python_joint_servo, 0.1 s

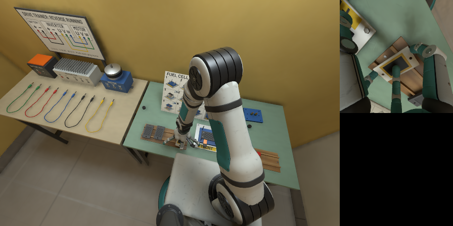R joints -37 43 131 -2 6 -45, 340 211 24, 0 -1 -100, 10 99 -1, 144, tips 0 -119 127, 56 -16 147, 69 95 129, 2 -4 136, -55 -17 147. Torso joints 838. Base. Camera 8 206 909, 50 13 -86, 25 -97 0
arm.servo_j([-0.646, 0.758, 2.285, -0.034, 0.101, -0.787])
arm.gripper.move(0.144)
arm.move_thumb(0.000, -0.119, 0.127)
arm.move_index(0.056, -0.016, 0.147)
arm.move_middle(0.069, 0.095, 0.129)
arm.move_ring(0.002, -0.004, 0.136)
arm.move_little(-0.055, -0.017, 0.147)
torso.move(0.838)
base.move(0.000, 0.000, 0.000)

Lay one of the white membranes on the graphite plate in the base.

arm.servo_j([-0.641, 0.700, 2.310, -0.026, 0.136, -0.751])
arm.move_thumb(0.000, -0.119, 0.128)
arm.move_index(0.043, -0.015, 0.146)
arm.move_ring(0.002, -0.004, 0.137)
arm.move_little(-0.043, -0.015, 0.146)
